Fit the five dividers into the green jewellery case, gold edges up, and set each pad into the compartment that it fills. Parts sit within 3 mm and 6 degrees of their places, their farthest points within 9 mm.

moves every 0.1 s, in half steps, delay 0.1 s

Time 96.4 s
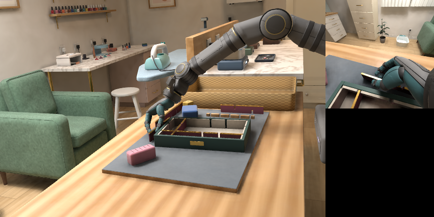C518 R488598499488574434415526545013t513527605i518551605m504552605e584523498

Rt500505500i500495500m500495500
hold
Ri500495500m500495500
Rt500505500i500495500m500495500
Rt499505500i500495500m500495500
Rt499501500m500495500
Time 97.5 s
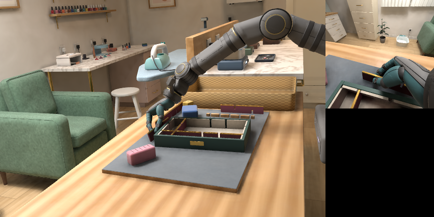C518 R488598499488574434415526545000t513533604i517545605m504546605e584523498

Ri500492497m500496498
Rt501509497
hold
hold
Ri499494498
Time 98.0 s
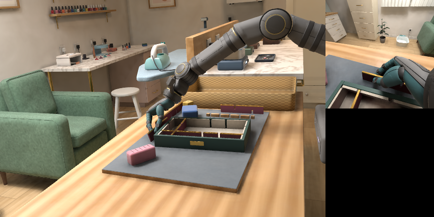C518 R488598499488574434415526545000t513533604i518545605m503546605e584523498

Rt502510496
hold
hold
hold
Rt501510497
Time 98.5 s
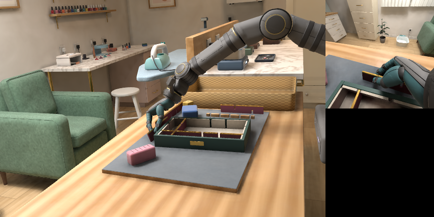C518 R488598499488574434415526545000t513533604i518545606m503546605e584523498

hold
hold
hold
R500486500
R500472500
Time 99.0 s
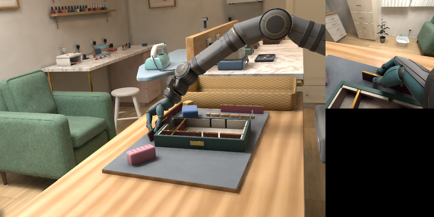C518 R488598499488574434415526545000t513533604i518545606m503546605e584523498

R500452500
R502438501
R500440503
R500448503
R502468501
